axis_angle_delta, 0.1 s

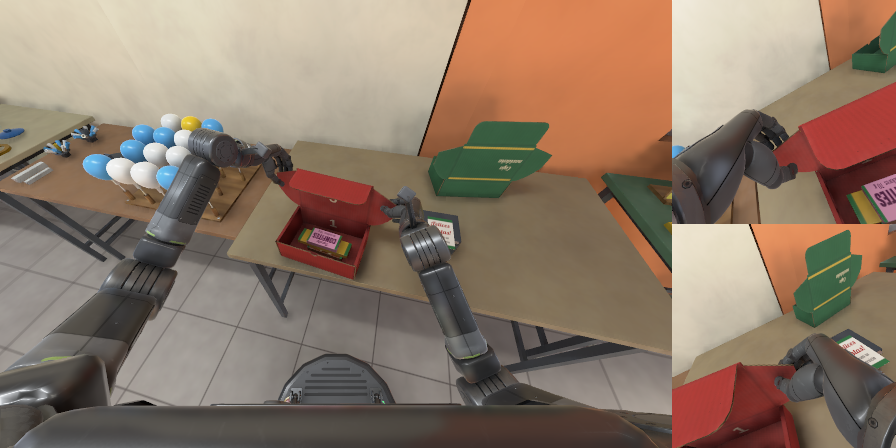R 497 -139 182, 64 51 -57, 63 -78 0, 0, tips 15 40 124, 22 52 124, 4 55 125, -13 60 120, -28 51 109. L 601 151 206, 9 -29 -95, -94 30 -18, 36, tips 15 -22 124, 21 -73 125, 4 -73 125, -12 -73 121, -27 -74 110. Base. Head 0 50. Camera 78 0 631, 63 0 -78, 0 -100 0

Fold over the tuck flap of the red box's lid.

right position: 0.0 0.0 0.0; rotation: 0.27 0.22 -0.94 0.2; thumb: 0.4 1.8 -0.8; index: -0.1 -0.8 -0.3; middle: 0.1 -0.8 -0.4; ring: 0.0 -0.3 -0.1; little: 0.0 0.0 0.0
left position: 0.7 0.9 -0.2; rotation: -0.85 0.32 0.42 9.5; gripper: 3.2; thumb: 0.0 -0.4 0.0; index: 0.0 0.1 0.1; middle: 0.0 0.2 0.0; ring: 0.0 0.0 0.0; little: -0.1 0.0 0.0
base: 0.0 0.0 0.0
head: 0.1 -0.2
